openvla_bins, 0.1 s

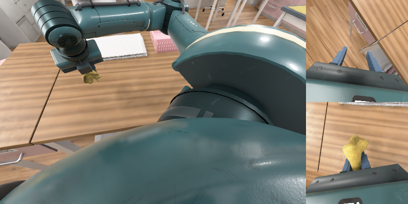R -227 -112 430, -24 15 96, 87 -40 28, 21. L -453 219 242, -45 20 87, 58 -67 46, 60. Base. Head -54 54. Camera 1265, 0 -58 -81

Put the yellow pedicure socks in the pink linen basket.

128 128 128 128 128 128 29 128 128 128 128 128 128 138 126 123 130 128 128
